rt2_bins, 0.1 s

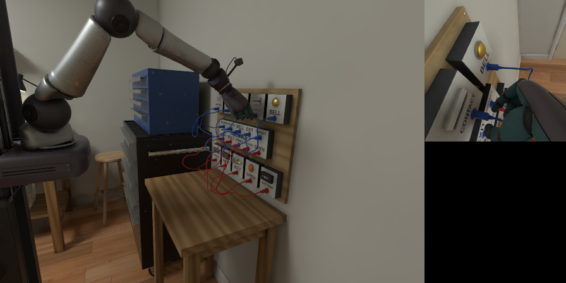R 729 -98 372, 69 27 -67, 0 -93 -38, 11, tips 14 29 124, 15 66 126, 7 44 71, -10 41 64, -21 39 56. Base. Camera 200 -785 456, 46 86 -23, 89 -46 4

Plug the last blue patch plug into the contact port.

0 128 128 128 128 128 128 227 128 128 128 128 128 128 128 129 129 128 128 129 128 127 129 128 128 128
